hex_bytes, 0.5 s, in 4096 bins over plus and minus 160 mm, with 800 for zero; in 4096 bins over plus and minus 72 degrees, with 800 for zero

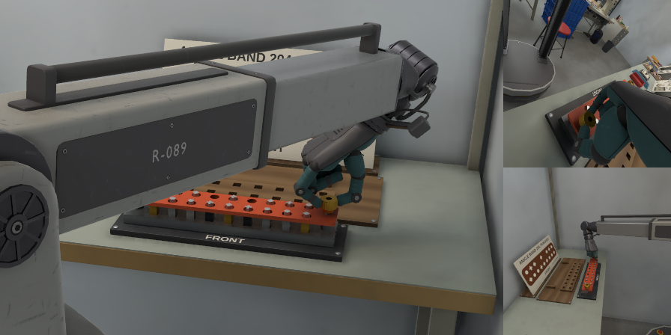R 129 552 1107, 0 100 0, -96 0 -26, 4, tips 18 30 104, 18 65 105, 7 33 70, -8 29 64, -17 31 57. Base. Camera 604, 1 41 91, 100 -3 0

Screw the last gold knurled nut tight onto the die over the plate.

7FD7E97FE8097F6C7FFFF7FF80D8008007F37F3800800800800800800800800800800800800
